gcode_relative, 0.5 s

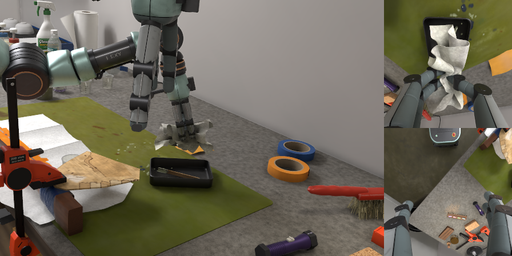R 632 16 359, 0 0 -100, 0 100 0, 126, tips 0 -75 146, 12 74 147, -12 74 147. L 649 512 120, 29 -2 -96, -14 99 -6, 0, tips 0 5 143, 12 -9 145, -12 -8 145. Camera 706 -471 512, -4 93 -36, 99 8 9

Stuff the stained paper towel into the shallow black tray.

T2 G91 G1 X0.5 Y-3.3 Z-46.2 A0.5 B2.2 C0.0 S0.0
